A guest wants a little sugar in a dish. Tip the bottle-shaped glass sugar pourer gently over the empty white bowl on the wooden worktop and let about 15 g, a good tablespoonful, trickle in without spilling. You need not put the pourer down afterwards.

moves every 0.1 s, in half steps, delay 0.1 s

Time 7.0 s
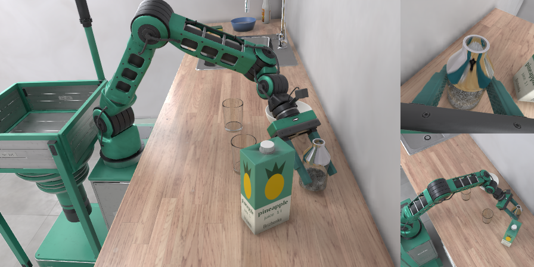C533 R563635400530557424408497461066e457548473

R501462534485484524500
R498472531484482527500
R500480528484480527500
R500482530484480527500
R500484530484480529500
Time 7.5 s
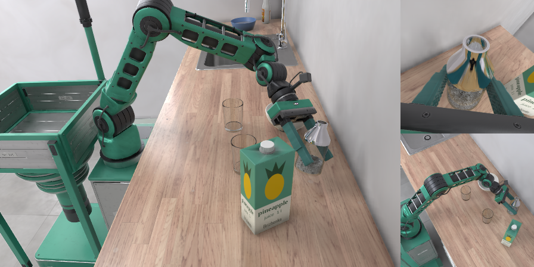C533 R563629408530553421420469449066e457545480

R500486530484478529500
R500486530484478529500
R503486532486478526500
R500488530486478526500
R500488530486478526500e523514505
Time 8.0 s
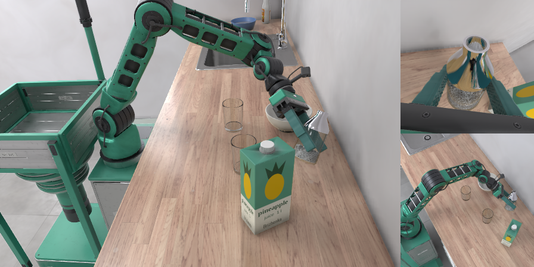C533 R564626416533550420443443441066e457543486

R501488532486478528500
R501490532486478528500
R501488534486476526500
R503490532484476527500
R503488532486476526500
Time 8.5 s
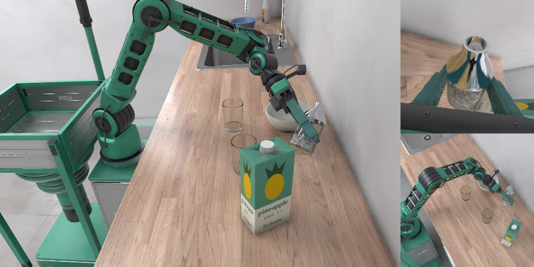C533 R565624425538548421473424441066e455541490

R503492534486476528500
R499490533486476528500
R501492532486478528500
R501490534486478526500
R503492534486476526500
